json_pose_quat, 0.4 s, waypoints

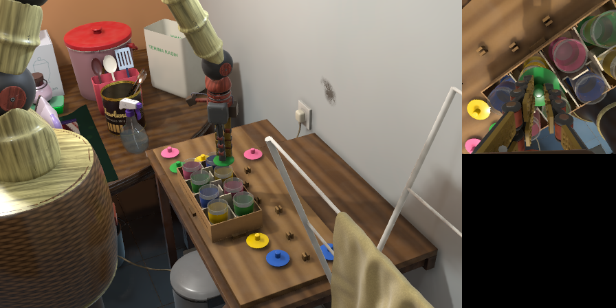R 526 203 178, 0 2 -100, -43 -90 -1, 13. Base. Camera 253 -1132 1085, 18 81 -56, 97 -25 -5
{"arm": {"position": [0.526, 0.203, 0.178], "rotation": [0.008, -0.976, 0.219, 0.002], "gripper": 0.013}, "base": [0.000, 0.000, 0.000]}

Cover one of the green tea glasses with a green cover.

{"arm": {"position": [0.541, 0.095, 0.177], "rotation": [0.003, -0.976, 0.219, 0.001], "gripper": 0.009}}
